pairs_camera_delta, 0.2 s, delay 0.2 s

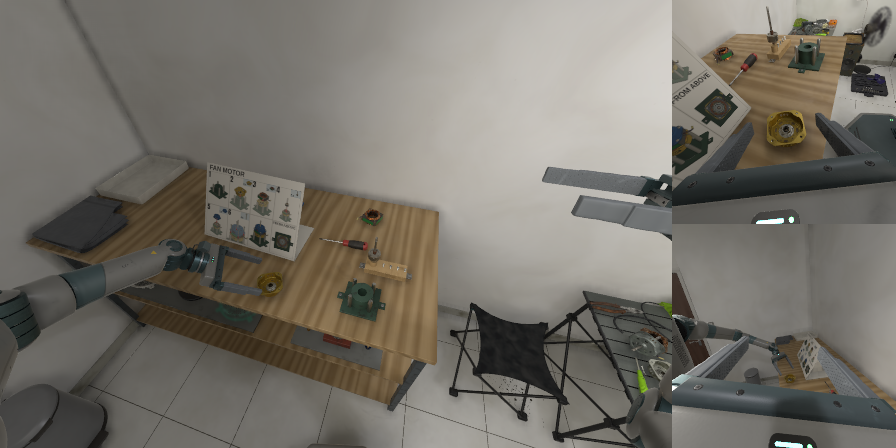R 324 -49 363, -92 -22 32, 39 -42 82, 128. L -260 170 862, 78 33 54, 19 68 -70, 115. Base. Head 2 44. Camera 1653, 0 -72 -70

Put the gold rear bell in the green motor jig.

R: position x=+0 y=+0 z=+1 rotation rx=+0.1 ry=+0.0 rz=+0.0 | L: position x=+36 y=+36 z=+44 rotation rx=-0.1 ry=-0.4 rz=+0.4 | base forward=+0 left=+0 turn_left=+0.0
